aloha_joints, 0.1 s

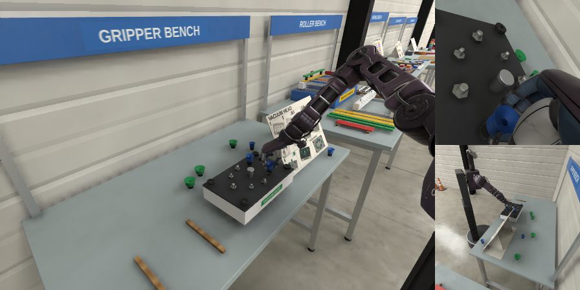R joints 31 110 -74 121 -151 21 -104, 319 -449 145, 0 0 -100, 98 -21 0, 17, tips 12 23 104, 21 53 105, 5 52 105, -9 36 47, -18 35 43. Torso joints 744. Base. Camera 556 276 635, -5 -88 -47, -100 7 -3
[0.540, 1.918, -1.297, 2.104, -2.629, 0.358, -1.812, 0.21, 0.012, 0.023, 0.104, 0.021, 0.053, 0.105, 0.005, 0.052, 0.105, -0.009, 0.036, 0.047, -0.018, 0.035, 0.043, 0.744, 0.000, 0.000, 0.000]

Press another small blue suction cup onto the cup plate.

[0.541, 1.919, -1.296, 2.108, -2.629, 0.360, -1.811, 0.04, 0.014, 0.039, 0.099, 0.019, 0.042, 0.102, 0.005, 0.045, 0.102, -0.009, 0.036, 0.046, -0.018, 0.035, 0.043, 0.744, 0.000, 0.000, 0.000]
